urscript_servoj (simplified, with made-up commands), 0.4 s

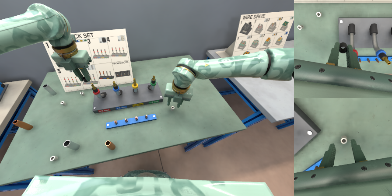R joints 102 31 -112 107 -118 83 -116, 459 -127 55, 1 0 -100, -21 -98 0, 39. L joints 105 54 -92 101 130 -112 84, 505 287 179, 0 1 -100, 0 -100 -1, 18. Torso joints 282. Base. Camera 162 2 507, 59 1 -81, 2 -100 0
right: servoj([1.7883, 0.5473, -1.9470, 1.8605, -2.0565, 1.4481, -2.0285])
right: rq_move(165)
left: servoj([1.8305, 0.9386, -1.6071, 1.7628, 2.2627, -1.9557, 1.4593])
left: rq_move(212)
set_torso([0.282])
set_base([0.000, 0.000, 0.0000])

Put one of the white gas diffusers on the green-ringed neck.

left: servoj([1.9194, 0.7076, -1.6354, 1.7385, 2.3509, -1.9562, 1.6629])
left: rq_move(255)
set_base([0.000, 0.000, -0.0006])
